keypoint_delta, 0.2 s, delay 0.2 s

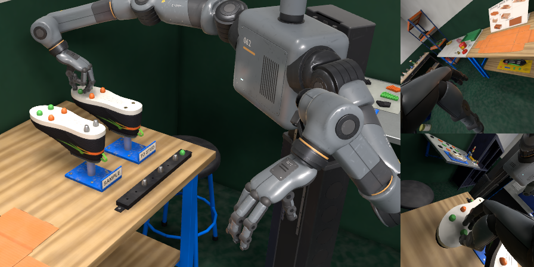R -363 776 1662, -1 100 -1, 99 1 -16, 22, tips 17 27 124, 25 66 125, 6 66 125, -13 41 64. L 142 596 751, 0 100 0, 89 0 45, 96, tips 17 13 122, 29 -106 123, 6 -107 125, -18 -107 121. Base. Camera 978, 2 49 87, 100 -5 0

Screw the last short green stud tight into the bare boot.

R497499500516499467485499536t500500500i500500500m500500500r500500503 L500500500 B500500500
